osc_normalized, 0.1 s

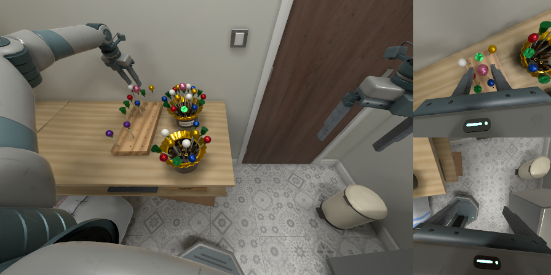R 504 -280 326, 0 0 -100, 0 -100 0, 128. L 762 617 226, 33 0 -95, 0 -100 0, 51. Base. Camera 131 23 643, 64 19 -75, 28 -96 0

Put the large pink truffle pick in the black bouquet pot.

[0.000, 0.000, 0.000, 0.000, 0.000, 0.000, -1.00, 0.002, 0.004, -0.053, 0.000, 0.000, 0.000, 0.20, 0.000, 0.000, 0.000]
